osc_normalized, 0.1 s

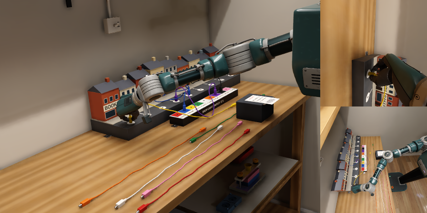R 725 97 70, 40 -57 -72, 81 59 -1, 0, tips 13 38 124, 16 60 127, 7 45 63, -10 43 56, -22 42 51. Base. Camera -220 1000 550, 62 -71 -32, -77 -64 -8

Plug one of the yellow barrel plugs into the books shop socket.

[0.000, 0.000, 0.000, 0.000, 0.000, 0.000, 1.00, -0.001, -0.009, 0.000, 0.000, 0.000, 0.000, 0.000, 0.000, 0.000, 0.000, 0.000, 0.000, 0.000, 0.000, 0.000, 0.000, 0.000, 0.000]
